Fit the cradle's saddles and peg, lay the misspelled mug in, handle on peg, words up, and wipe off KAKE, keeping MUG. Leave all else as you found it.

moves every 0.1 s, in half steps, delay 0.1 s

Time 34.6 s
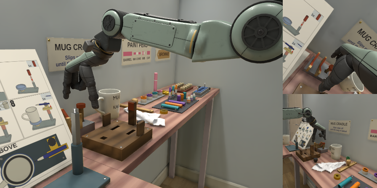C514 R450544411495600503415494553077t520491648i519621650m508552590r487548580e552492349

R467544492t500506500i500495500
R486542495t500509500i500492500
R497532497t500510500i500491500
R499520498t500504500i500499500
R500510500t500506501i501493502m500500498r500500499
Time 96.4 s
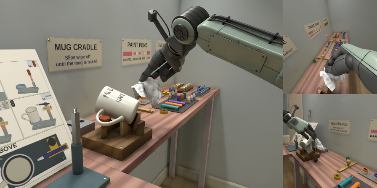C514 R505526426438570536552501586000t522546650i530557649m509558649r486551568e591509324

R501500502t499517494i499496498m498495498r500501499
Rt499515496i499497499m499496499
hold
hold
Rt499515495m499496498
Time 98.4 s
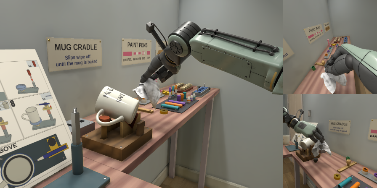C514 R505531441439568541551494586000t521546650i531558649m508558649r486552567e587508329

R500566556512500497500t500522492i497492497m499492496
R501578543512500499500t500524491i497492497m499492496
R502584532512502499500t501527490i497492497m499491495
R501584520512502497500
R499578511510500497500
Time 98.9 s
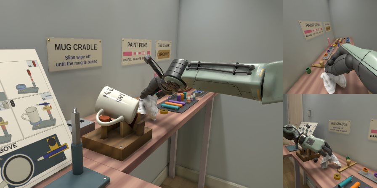C514 R506553455441564549551483584000t521546650i530557649m509558649r486552567e581506337

R499566502508500498500
R500552500
R500532500502500499500
R500516500t500521493i499494498m498493497
Rt499515495i499497499m499496498
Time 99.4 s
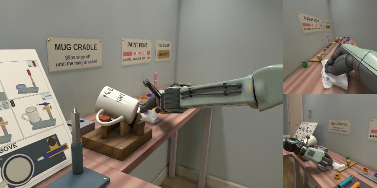C514 R505565456442563552551479583000t521546650i530557649m508558649r486552567e578504341

R500502500
hold
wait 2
Rt499510496i500500499m500500499r500498503
Rt498499498i501509501m500510500r500497507
Rt498491499i502516501m500516501r500498507
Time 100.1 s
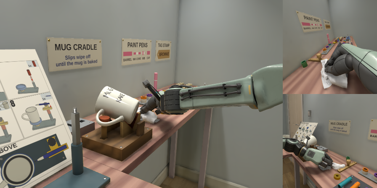C514 R505565456442563552551479583000t521547649i530560650m508560649r487550570e578504341

Rt498489499i501510499m500517501r500497508
Ri500511500m500510501r500499507
Rt500496500i499506500
hold
hold
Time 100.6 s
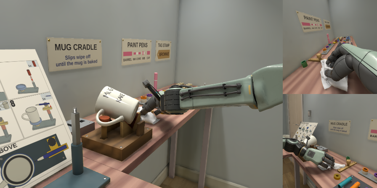C514 R505565456442563552551479583020t519536648i531575650m508576650r487548579e578504341

R500498500t500497500i500504500m500503500
R500494500t500493500i500507500m500507500
R501488498t500490500i500510500m500509500
R501482498t500489500i500511500m500511500
R505472495t500489500i500511500m500511500
R508460492t500489500i500511500m500511500
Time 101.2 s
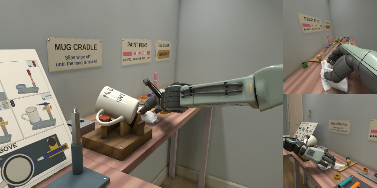C514 R506562456442563552551479583044t519525649i531588650m508588650r486549580e580505339

R507444488499498496500t500489500i500511500m500511500
R503432481497498488500t500488500i500511500m500511500
R490424472495496481500t500488500i500511500m500511500
R480424462493496475500t500488500i500511500m500511500
R466428451492494469500t501489500i500511500m500511500
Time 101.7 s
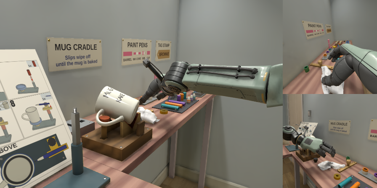C514 R506545450448570548547476585079t519507649i531605650m508605650r486549580e583507333

R460434442489494468500t501490500i500510500m500510500
R454440436489494466500
R449448431491492465500t500497500
R448454429491492465500
R448460427489494466500
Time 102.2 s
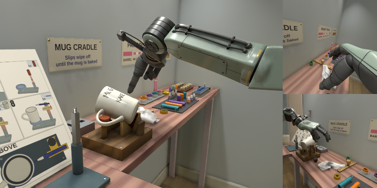C514 R495529432470587539533471590102t520495649i531617650m508617650r486549580e574505333

R445466424489494466500
R445472424489494466500
R445484424489494466500
R445496424491494465500
R451512434491496467500
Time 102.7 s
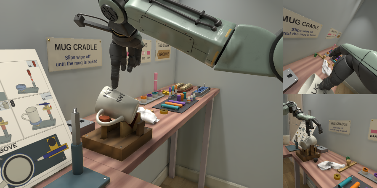C514 R482523411497596529519472594103t519495649i531617650m508617650r486549580e557499333

R461522448491496473500
R475524467493496481500
R487520483495498489500
R496510493497500495500
hold
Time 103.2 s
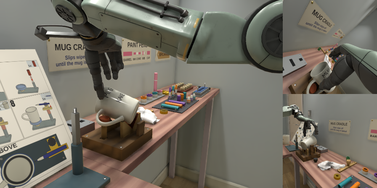C514 R475528400515596524511474596103t520495649i531617650m508617650r486549580e548495332

hold
hold
R501512504
R502526508
R505540509498498499500
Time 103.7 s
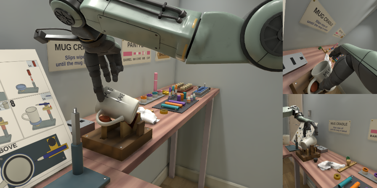C514 R475531401515596523511475596103t520495649i531617650m508617650r486549580e549495332

R506544509t500501500i500499500m500499500
R506542509t500505500i500496500m500496500
R506534509t500508500i500492500m500492500
R503524505t500510500i500490500m500490500
R503514503t500511500i500490500m500489500
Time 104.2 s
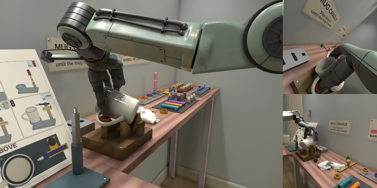C514 R477541403516596522510476596087t520503649i531610650m508609650r486549580e550496333

R501506502t500510500i500501500m500489500
Rt500507500i500497500m500499499r500500499
Rt501520500i499490501m500495499r500500496
Rt501533497i499482500m499487497
R500500500i499482500r500500496
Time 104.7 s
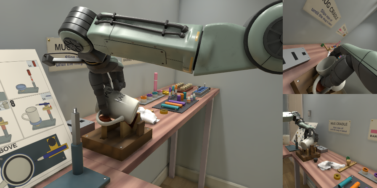C514 R477542403516596522510476596080t520508649i530608650m508605650r487549577e550496333

R500498500t502535495i499479499m500483497r500500497
R499494498r500500497
R500488494r500501497
R501482489500500500500r500501497
R501474489498502501500
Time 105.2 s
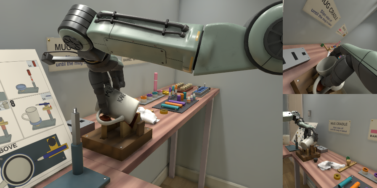C514 R477540402516596522510476597078t519508649i531607650m509603649r486549572e551496332

R502470493494504500500t502536495r500501497
R504474507484508502500
R507484519474512503500
R509494527468514502500m499484498r500501498
R510500530468516502500
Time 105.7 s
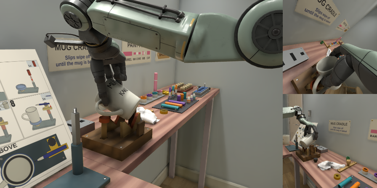C514 R478536404514599504519494598078t520508649i531606650m509603650r486551568e547493338

R512508528468516502500
R511510524469516502500
R509510518478512502500
R506506513488506501500
hold
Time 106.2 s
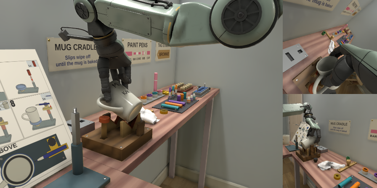C514 R481539409511597479531517594078t519508649i531606650m508604650r486551567e543487348

hold
hold
hold
R504500499
R507500496501500498500
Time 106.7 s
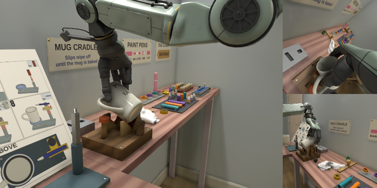C514 R481539409511597479531517594078t519508649i531606650m508604650r486551567e543487348

R512502491503500497500
R513504488505500497500
R512510491503502497500
R507514494
R502520499496504499500
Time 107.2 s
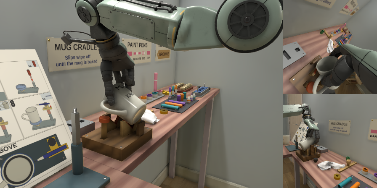C514 R483540407513598483531512594078t520508649i531606650m508603649r486551567e545489346

R499526502492506500500
R495532503490506501500
R494538502488504503500
R494542500488502503500
R495546497488502503500
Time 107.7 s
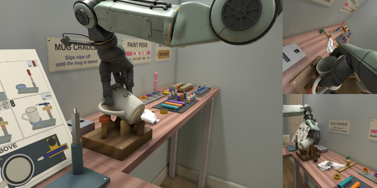C514 R482541409513597481536514592077t520506649i530604650m506601646r486551567e542486349

R497544495
R501514502
Rt505536496m500485498
hold
hold
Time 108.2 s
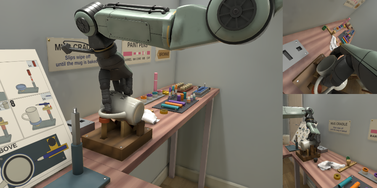C514 R481547408511596476536519591076t520508649i531604650m508602649r486551567e542486350

hold
R500504500502500501500t503527498i499488500m500489498
R500500500t501509500i500496500m500496500
Rt501500500i500501500m501500500
Rt500499500m500501500
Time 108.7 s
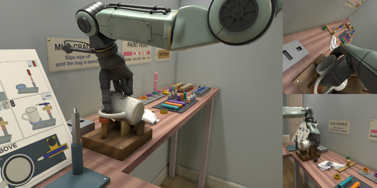C514 R481547408511597476536519592079t520506648i531605650m508602649r486551567e543486349

Ri500501500
R500500500t500500501m500501500
Rt500498500i500503500m500503500
Rt500495500i500507500m500507500r500499503
Rt500493500i500509500m500509501r500497507
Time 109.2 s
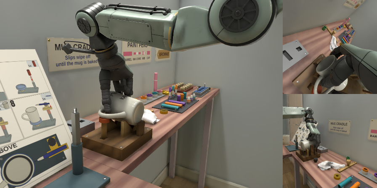C514 R481547408511597477536518592086t520503649i531609650m508606649r486551568e543486349

Rt500495500i500505500r500497508
Rt500499500i500501500r500498507
Ri500499500r500500505
Rr500500504
hold
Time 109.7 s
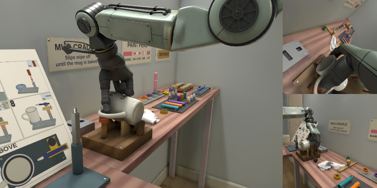C514 R481547408511597477536518592095t520499649i531614650m508613650r487548578e543486349

hold
R500488500
R500474500
R502460499504502501500
R504448501509506504500
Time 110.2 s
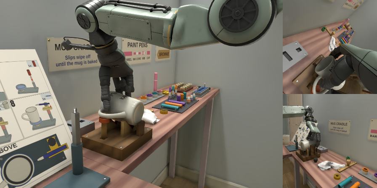C514 R481542408510597478536517592095t520499649i531614650m508613650r487548579e543487349

R511444503519508507500
R517448508527512509500
R526458514530514511500
R535468522532514510500
R540486527532512510500
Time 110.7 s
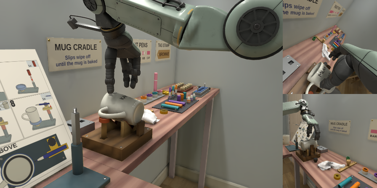C514 R487529412500600501545499589095t520499649i531614650m508613650r487548579e550493343

R538500527527512509500
R528512519519508507500
R513520511511504503500
R505522503506502500500
R500520500
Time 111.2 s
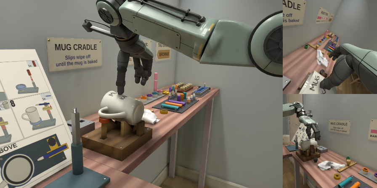C514 R492531418494598517551488585095t520499649i531614650m508613650r487548579e558498339

R502524499
R502530499499500498500
R499534498
R498536499t498500500
R497536497
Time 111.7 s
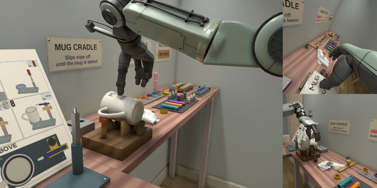C514 R493532418491598515551492585095t520499649i531614650m508613650r487548579e558498340

Rt498500500
Rt498500500
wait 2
R499526498
R499518498t497499501
R503506503509498494500
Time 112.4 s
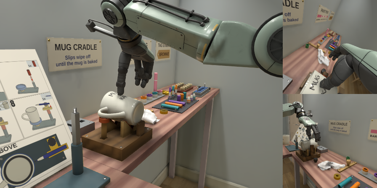C514 R493532418491598515551492585095t520499649i531614650m508613650r487548579e558498340

R506496509510494497500t498502500i500499500m500499500
R514496523510490506500t500507500i500496500m500495500
R518498537510484514500t501509500i500492500m500492500
R523510546511478520500t501509500i500490500m500490500
R524524552511474524500t500509500i500489500m500489500
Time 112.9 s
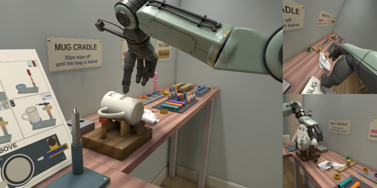C514 R495532424482596519543490590083t519506649i531608650m508607650r487548579e564501339

R522534552511474526500t500509500i500489500m500489500
R520536553512474528500t500508500i500489500m500489500
R520538551512474528500t500508500i500489500m500489500
R520540551512474528500t500509500i500495500m500494500
R517542547512474528500t500508500i500495500m500495500
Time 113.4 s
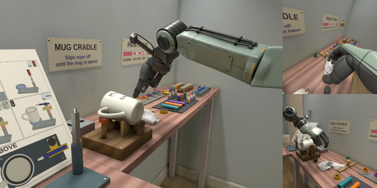C514 R500542440452586519520489597050t519520649i531590650m508589650r487548579e582506335

R516540545509476527500t501506499i499495499m500495499r500501499
R514534538508480523500t500499500i500497500m500498500r500501500
R510528528507486517500t500501500
R508526523506488515500r500500501
R508524521506488515500
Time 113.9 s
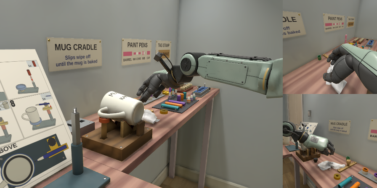C514 R502550448435575514505486599043t520524649i531586650m508586650r486549579e586507337

R507524517505488511500
R506520513505490509500
R505518511503492510500
R503518512503492510500
R505518511504492507500
